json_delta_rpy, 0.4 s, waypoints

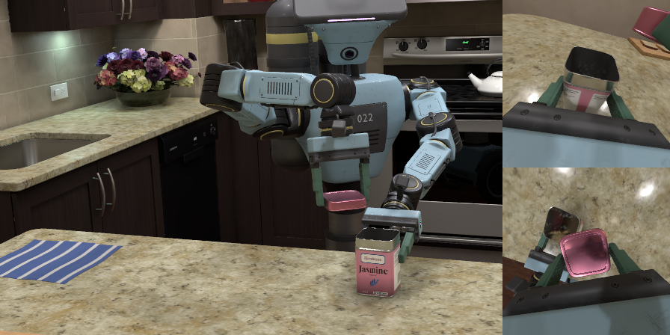R 561 -329 176, 21 -4 -98, -22 -98 0, 81. L 619 -281 68, 64 -70 -32, -74 -68 0, 73. Camera 1868 -1074 585, -90 38 -22, 40 92 -5

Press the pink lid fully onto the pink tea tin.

{"right": {"position": {"x": 49.9, "y": 35.8, "z": -6.1}, "rotation": {"roll": 0.0, "pitch": -0.1, "yaw": -25.9}, "grip": 0.65}, "left": {"position": {"x": -0.1, "y": 0.0, "z": 0.0}, "grip": 0.58}}
